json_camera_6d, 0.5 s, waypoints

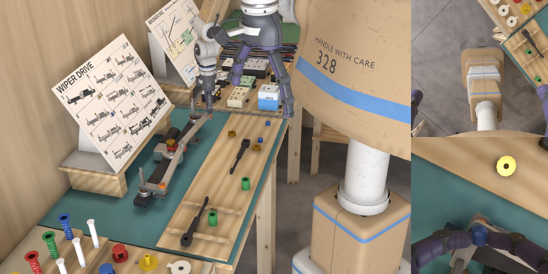R 13 -92 1674, 4 85 53, 9 52 -85, 13, tips 0 -15 129, 0 14 130. L 96 -76 828, 7 84 54, -54 -42 73, 126, tips 0 75 146, 0 -74 147. Base. Camera 915, -7 -84 -54
{"right": {"position": [0.013, -0.092, 1.674], "rotation": [0.996, -0.077, 0.054, 0.087, 0.522, -0.848], "gripper": 0.013, "thumb": [0.000, -0.015, 0.129], "index": [0.000, 0.014, 0.130]}, "left": {"position": [0.096, -0.076, 0.828], "rotation": [-0.842, 0.341, -0.419, -0.535, -0.423, 0.731], "gripper": 0.126, "thumb": [0.000, 0.075, 0.146], "index": [0.000, -0.074, 0.147]}, "base": [0.000, 0.000, 0.000]}

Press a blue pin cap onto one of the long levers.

{"right": {"position": [0.013, -0.090, 1.676], "rotation": [0.996, -0.077, 0.054, 0.087, 0.522, -0.848], "gripper": 0.000, "thumb": [0.000, 0.001, 0.119], "index": [0.000, -0.010, 0.113]}, "left": {"position": [0.096, -0.076, 0.828], "rotation": [-0.842, 0.340, -0.419, -0.535, -0.424, 0.731], "gripper": 0.126, "thumb": [0.000, 0.075, 0.146], "index": [0.000, -0.074, 0.147]}, "base": [0.000, 0.000, 0.000]}
